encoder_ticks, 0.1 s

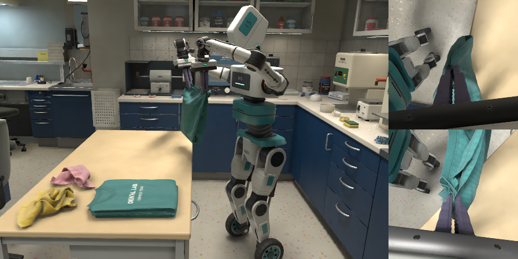R joints 106 33 -74 86 -61 105 -38, 432 -104 1187, -14 27 -95, 97 22 -8, 6. L joints 120 28 -92 85 123 -102 145, 432 101 1186, -10 -9 -99, 99 -11 -9, 5. Torso joints 398. Base. Camera 1177 1667 1442, -39 -88 -26, -92 40 2
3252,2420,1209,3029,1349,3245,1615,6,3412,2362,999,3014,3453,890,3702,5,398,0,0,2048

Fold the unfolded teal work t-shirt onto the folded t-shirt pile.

3253,2419,1209,3029,1349,3246,1615,5,3413,2364,999,3015,3454,889,3703,0,398,0,0,2105
